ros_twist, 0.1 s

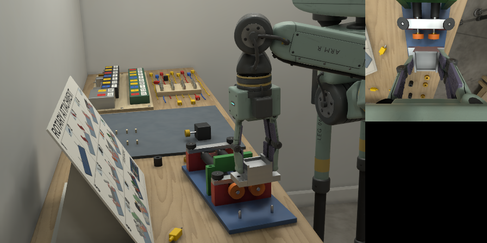R 636 64 125, -1 0 -100, -90 43 1, 51. Base. Camera 1323 672 483, -62 -73 -29, -76 65 -5

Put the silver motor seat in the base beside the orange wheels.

twist: {linear: {x: 0.000, y: 0.007, z: -0.102}, angular: {x: 0.01, y: 0.01, z: -0.02}}
gripper: {position: 0.043}
cmd_vel: {linear: {x: 0.000, y: 0.000}, angular: {z: 0.00}}
